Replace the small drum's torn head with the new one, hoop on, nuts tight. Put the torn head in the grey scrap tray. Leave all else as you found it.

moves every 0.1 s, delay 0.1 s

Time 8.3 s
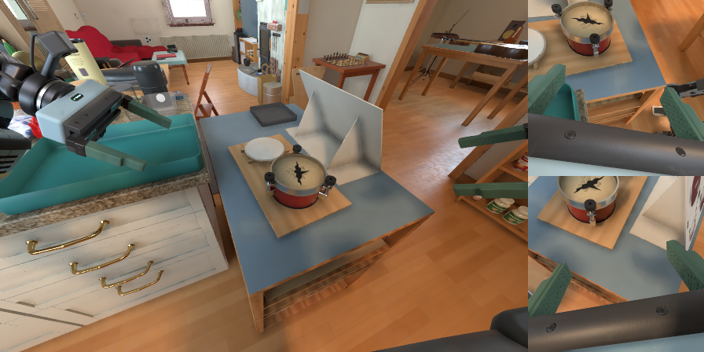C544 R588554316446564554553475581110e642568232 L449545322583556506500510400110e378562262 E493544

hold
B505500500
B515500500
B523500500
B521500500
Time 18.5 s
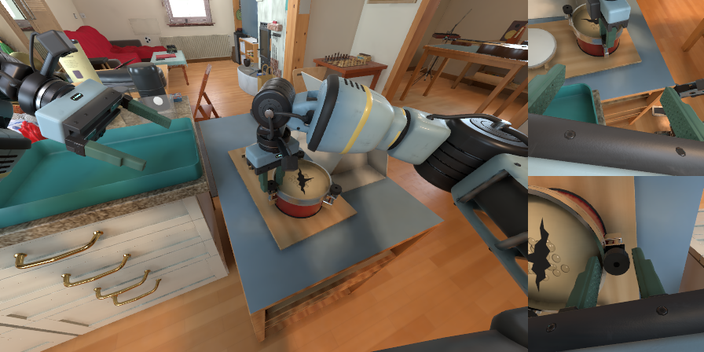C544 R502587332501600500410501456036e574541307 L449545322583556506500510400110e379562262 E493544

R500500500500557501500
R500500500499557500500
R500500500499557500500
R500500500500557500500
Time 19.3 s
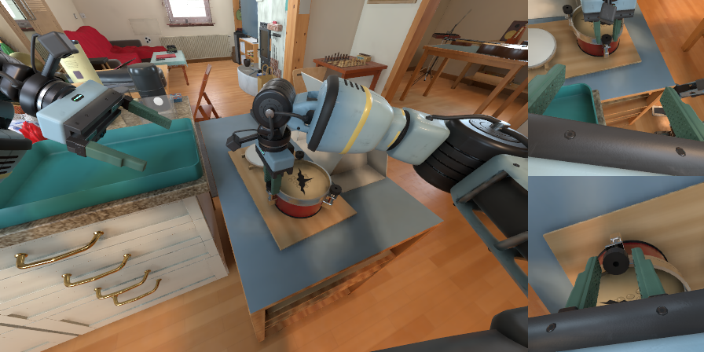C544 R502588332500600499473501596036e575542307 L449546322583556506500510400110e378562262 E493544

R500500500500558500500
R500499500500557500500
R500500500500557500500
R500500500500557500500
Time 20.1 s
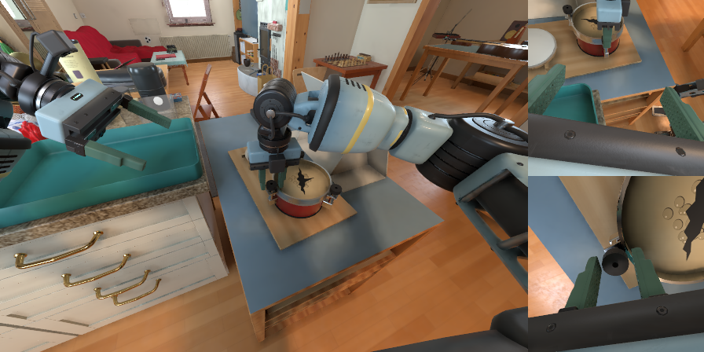C544 R502587332499600500600501509036e575541307 L449545322583556506500510400110e378562262 E493544

R500500500500557500500
R500500500500557500500
R500500500499557500500
R500500500499557500500
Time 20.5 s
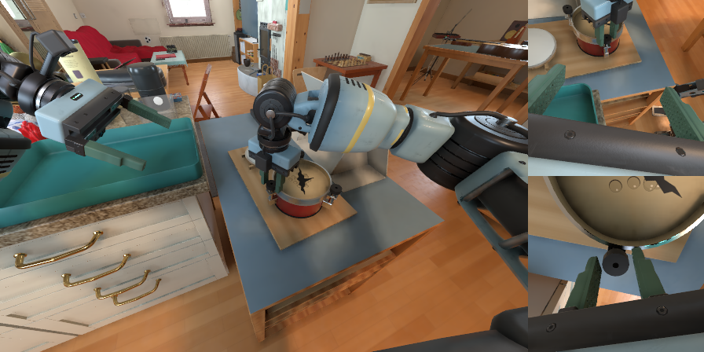C544 R502587332500600501571501429036e575540307 L449545322583556506500510400110e379562262 E493544

R500500500500553500463
R500500500500533500500
hold
R500500500
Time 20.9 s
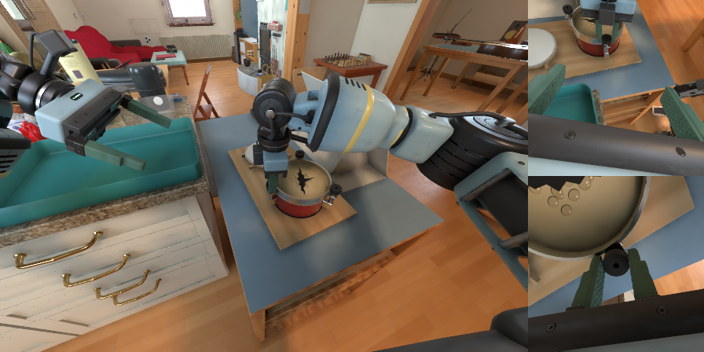C544 R502587332500600500507500400027e575540307 L449545322583556506500510400110e379562262 E493544

R500500500500496500500
R500500500500476500500
R500500500500454500500e500498500
R500500500500444500500
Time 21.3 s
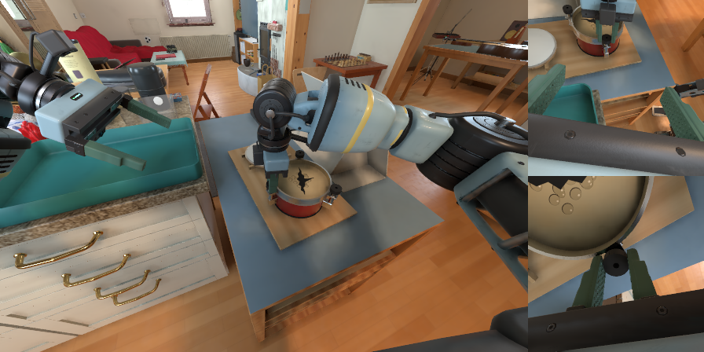C544 R502587332500600500521500402026e575540307 L449545322583556506500510400110e379562262 E493544

R500500500500443500500
R500500500500443500500
R500500499500442500500
R500500499500443500500
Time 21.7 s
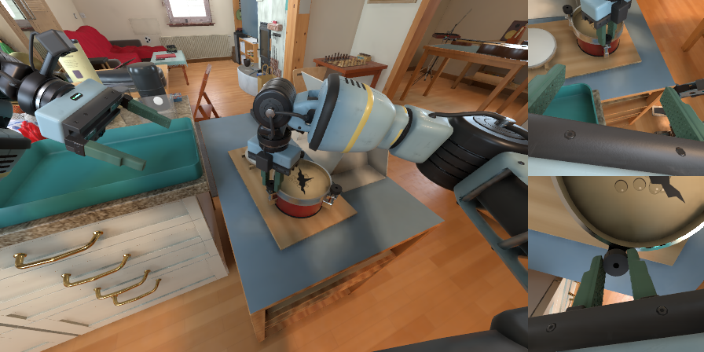C544 R502587332500600500588500453026e575540307 L449545322583556506500510400110e379562262 E493544

R500500499500443500500e500498500
R500500499500443500500
R500500499500442500500
R501500499500442500500
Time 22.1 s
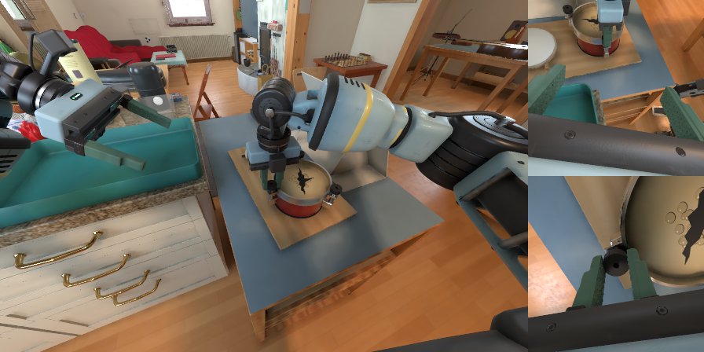C544 R502587332500600500593500537026e575540307 L449545322583556506500510400110e379562262 E493544

R501500499500443500500
R501500500500443500500
R501500500500443500500e500498500
R501500500500443500500
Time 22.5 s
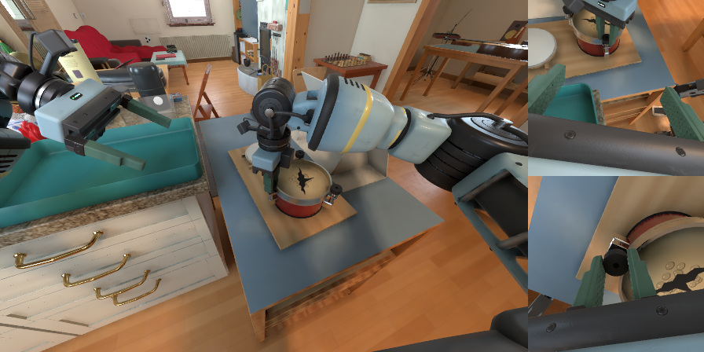C544 R501587331500600500520500598026e574540307 L449545322583556506500510400110e379562262 E493544

R501500500500443500500
R501500500500443500500
R501500501500443500500
R501500501500443500500
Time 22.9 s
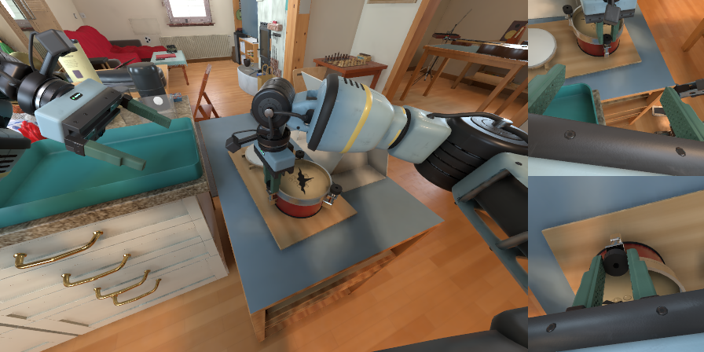C544 R501587331501600500438501578026e574541307 L449545322583556506500510400110e379562262 E493544

R501500501500442500500
R501500501500443500500e503497499
R501500501500443500500
R501500501500443500500
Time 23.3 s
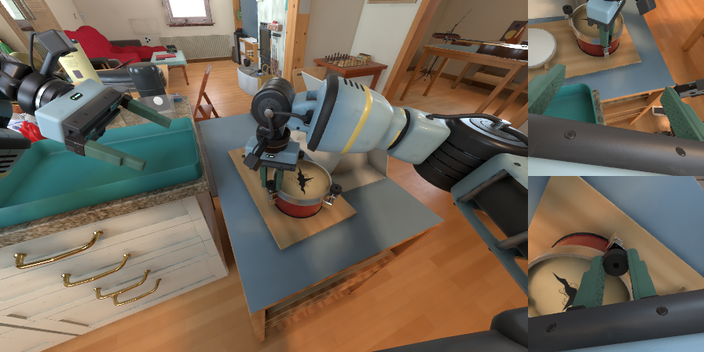C544 R502587331501600500401501513026e574541307 L449545322583556506500510400110e379562262 E493544

R500500501500443500500
R500500501500442500500
R500500501500447500511
R500500501500468500500
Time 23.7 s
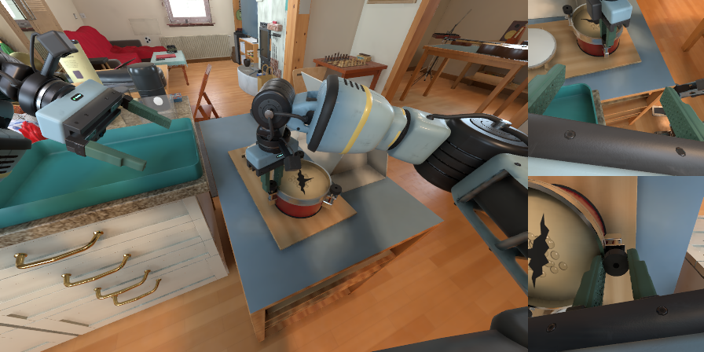C544 R502587331501600500427501432026e574541307 L449545322583556506500510400110e378562262 E493544

R500500500500488500500
hold
hold
hold
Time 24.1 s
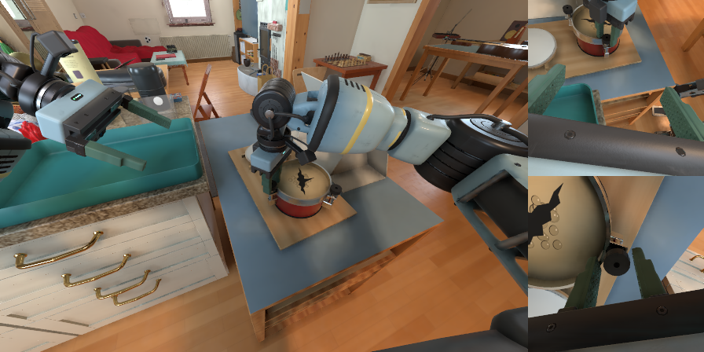C544 R502587331501600501450501413037e575541307 L449545322583556506500510400110e378562262 E493544

R500500500499525501500
R500500500499549501500
R500500500499556501500e501497500
R499500500500557500500
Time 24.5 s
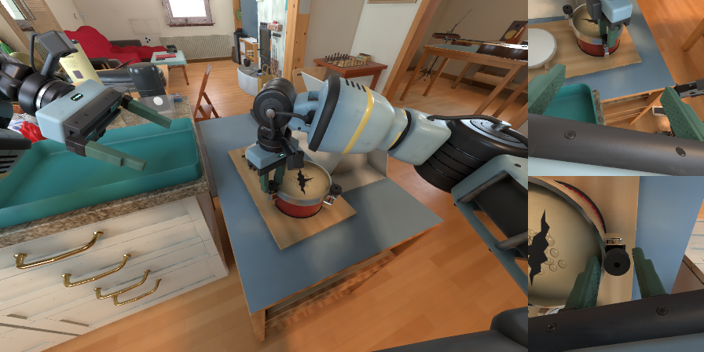C544 R502587331500600500416500446037e575542307 L449545322583556506500510400110e378562262 E493544

R500500501500557500500
R500500501500557500500
R500500500500558500500
R500500500500557500500
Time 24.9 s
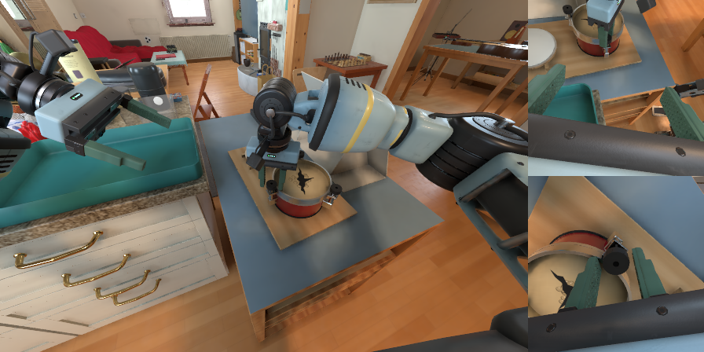C544 R502587332500600500405500530037e575541307 L449545322583556506500510400110e378562262 E493544

R500500500500557500500
R500500500500557500500
R500500500500557500500
R500500500500557500500
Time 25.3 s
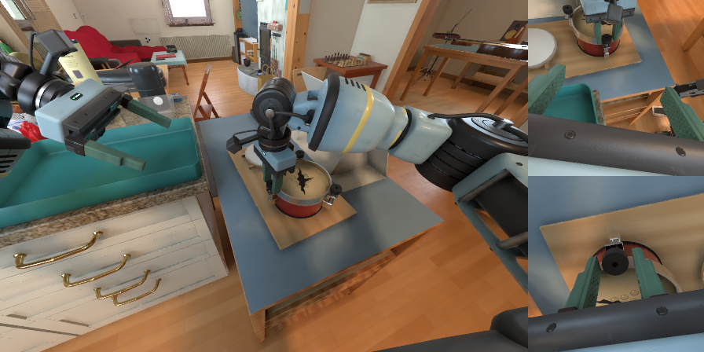C544 R502587332500600500472500596037e575541307 L449545322583556506500510400110e379562262 E493544

R500500500500558500500e502497499
R500500500500557500500
R500500500500557500500
R500500500500557500500
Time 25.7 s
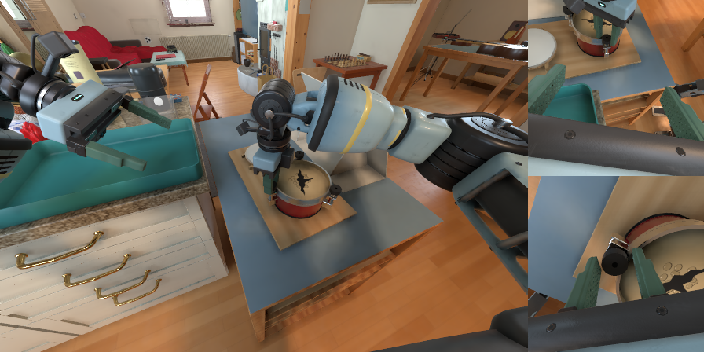C544 R502588332500600500547500588037e575541307 L449546322583556506500510400110e378562262 E493544

R500499501500557500500
R500500500500557500500
R500501500500557500500
R500500500500558500500
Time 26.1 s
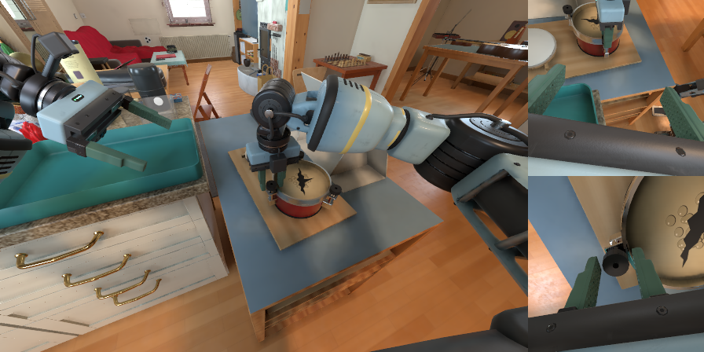C544 R502588332500600500598500521037e574541307 L449546322583556506500510400110e378563262 E493544

R500500500500557500500e500496500
R500500500500557500500
R500500500500557500500
R500500500500557500500
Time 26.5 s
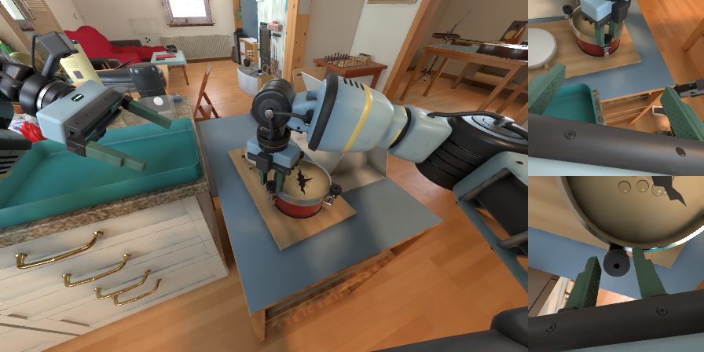C544 R502588332500600500578500438037e575540307 L449546322583556506500510400110e378562262 E493544

R500500500500557500500
R500499500500553500463
R500500500500533500500
R500500500500511500500
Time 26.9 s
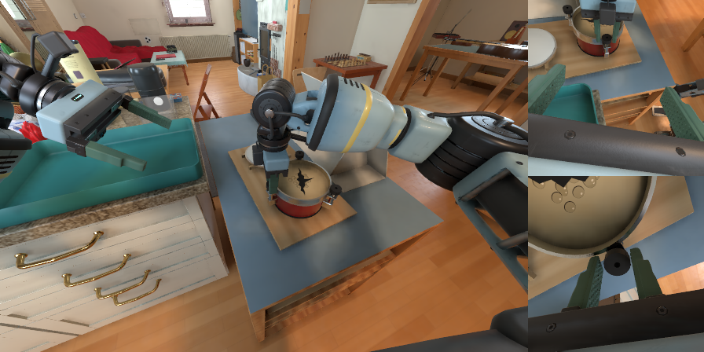C544 R502587332500600500510500400028e575540307 L449546322583556506500510400110e378562262 E493544

hold
R500500501500496500500
R500500501500476500500
R500500501500454500500
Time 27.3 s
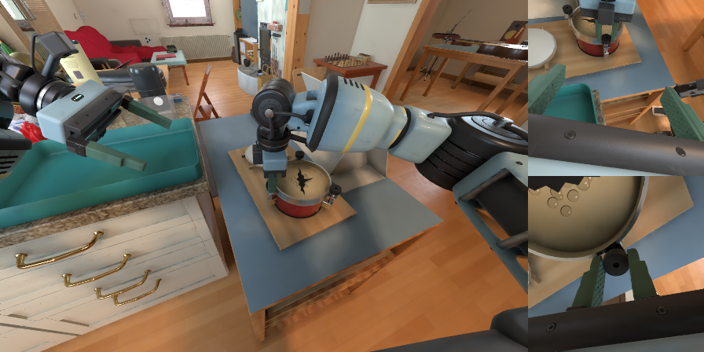C544 R502587332500600500513500401027e575540307 L449546322583556506500510400110e378562262 E493544

R500500500500444500500
R500500500500443500500
R500500500500443500500e500497500
R500500500500443500500
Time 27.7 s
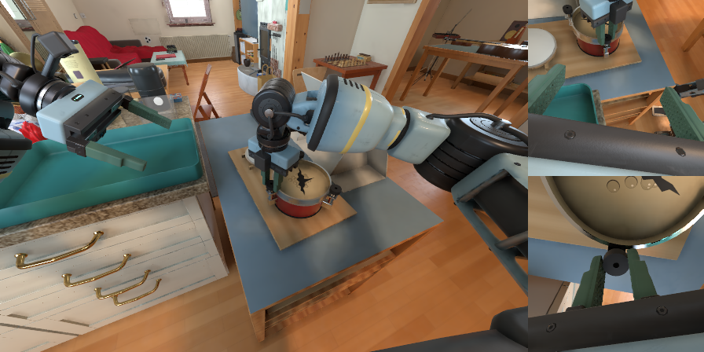C544 R502587332500600500582500443027e574541307 L449546322583556506500510400110e378562262 E493544

R501500500500442500500
R501500500500442500500
R501500500500443500500
R501500500500443500500
